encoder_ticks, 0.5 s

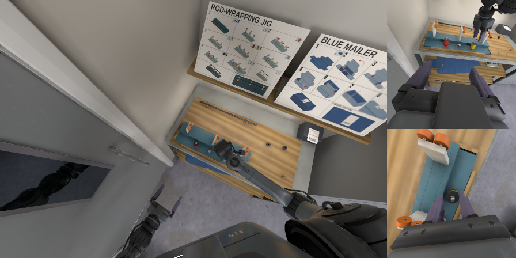R joints -12 23 -30 107 16 -98 -59, 299 -254 119, -7 -29 -96, -97 24 0, 37. L joints -52 31 -15 120 -16 4 -2, 201 104 201, 60 -68 -42, -75 -66 0, 94. Torso joints 650. Base. Camera 213 -17 957, 34 -11 -93, -31 -95 0
1916,2315,1708,3265,2233,937,1377,37,1459,2405,1874,3410,1867,2090,2026,94,650,0,0,2048

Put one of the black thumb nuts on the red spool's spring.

1824,2314,1921,3370,2229,900,1205,44,1459,2405,1874,3411,1867,2090,2026,94,650,0,0,2048
